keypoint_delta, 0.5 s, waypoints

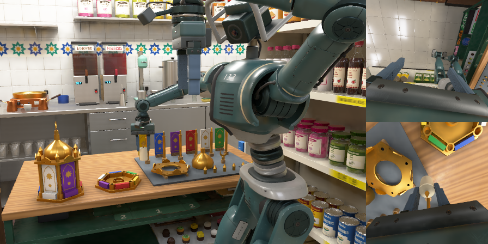R -194 421 1528, 0 100 1, -100 0 -9, 36. L 10 54 668, 0 100 0, -17 0 99, 110. Base. Camera 538, 0 19 98, 100 1 0

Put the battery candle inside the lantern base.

R453505420482500467521500535 L500501500 B500500500
